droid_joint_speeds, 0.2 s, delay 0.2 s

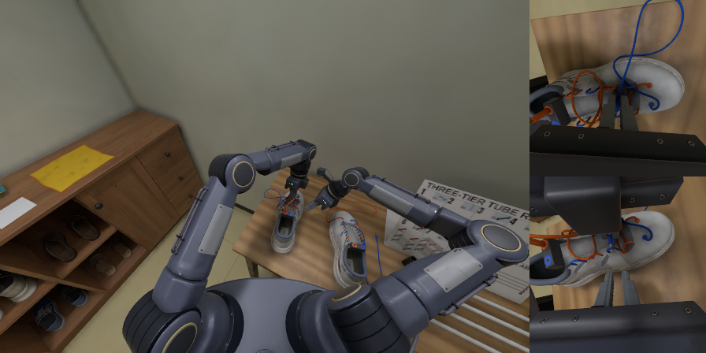R joints 63 63 77 107 -58 63 -18, 441 -187 904, 3 53 -85, 79 -53 -30, 13. L joints -30 75 13 49 -23 88 104, 479 -118 906, -29 12 -95, 79 -53 -30, 7. Torso joints 527. Base. Head 0 49. Camera 52 -2 1538, 66 0 -75, 0 -100 0

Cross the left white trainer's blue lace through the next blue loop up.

[0.01, 0.09, -0.02, 0.04, -0.05, -0.17, 0.01, 0.89, 0.07, -0.01, 0.06, 0.06, 0.09, -0.07, -0.01, 1.00, 0.002, 0.000, 0.000, 0.00, 0.00, 0.00]
